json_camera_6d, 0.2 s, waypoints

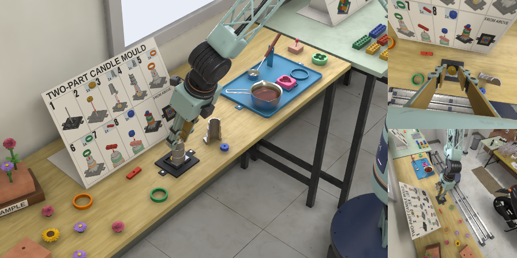R -47 27 1787, -26 59 76, 66 -47 59, 39. Camera 1253, 0 -78 -63
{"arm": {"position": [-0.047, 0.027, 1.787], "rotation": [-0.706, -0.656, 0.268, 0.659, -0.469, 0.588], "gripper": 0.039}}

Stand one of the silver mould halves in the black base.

{"arm": {"position": [-0.047, 0.028, 1.787], "rotation": [-0.705, -0.656, 0.269, 0.659, -0.466, 0.590], "gripper": 0.056}}
